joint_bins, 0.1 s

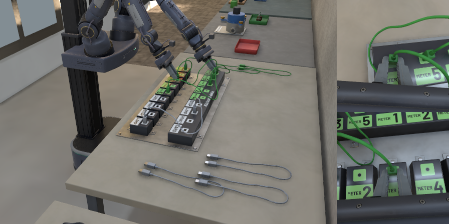R joints -11 37 -26 115 -14 -8 4, 536 -257 65, 58 0 -81, 0 -100 0, 15. L joints -38 77 -21 57 -29 21 44, 698 -116 66, 65 -14 -75, -20 -98 0, 15. Torso joints 525. Base. Camera 1011 -1707 754, -29 81 -50, 94 33 0

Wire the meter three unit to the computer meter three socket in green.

128 128 128 128 128 128 128 0 128 128 128 128 128 128 128 0 128 128 128 128
